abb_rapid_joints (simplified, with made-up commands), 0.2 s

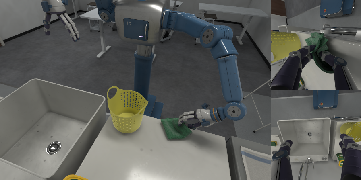R joints 161 0 84 0 -76 -90, 547 -225 392, 0 0 -100, 0 100 0, 126, tips 0 -75 146, 12 74 147, -12 74 147. L joints 104 36 53 29 -78 -139, 569 376 56, -2 -72 -69, 1 69 -72, 2, tips 0 13 147, 12 -7 148, -12 -5 148. Torso joints 774. Camera 1067 277 650, -72 -21 -66, -31 95 4
T_ROB_R: MoveAbsJ [161.0,0.0,84.5,0.0,-75.6,-90.0], v10, fine, tool0;
T_ROB_R: g_MoveTo 126.1;
T_ROB_R: Set_thumb [0.0,-74.9,145.6];
T_ROB_R: Set_index [11.5,73.6,146.7];
T_ROB_R: Set_middle [-11.5,73.6,146.7];
T_ROB_L: MoveAbsJ [103.7,36.5,53.2,29.3,-78.3,-139.2], v10, fine, tool0;
T_ROB_L: g_MoveTo 1.8;
T_ROB_L: Set_thumb [0.0,13.0,146.5];
T_ROB_L: Set_index [11.5,-6.6,147.9];
T_ROB_L: Set_middle [-11.5,-5.2,147.9];
Set_torso [774.2];

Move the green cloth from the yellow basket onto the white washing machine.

T_ROB_R: MoveAbsJ [160.9,0.0,84.4,0.0,-75.6,-90.0], v10, fine, tool0;
T_ROB_L: MoveAbsJ [99.5,35.9,48.6,30.9,-80.4,-140.5], v100, fine, tool0;
T_ROB_L: g_MoveTo 0.0;
T_ROB_L: Set_thumb [0.0,-6.6,137.4];
T_ROB_L: Set_index [11.5,8.7,140.2];
T_ROB_L: Set_middle [-11.5,10.2,140.5];
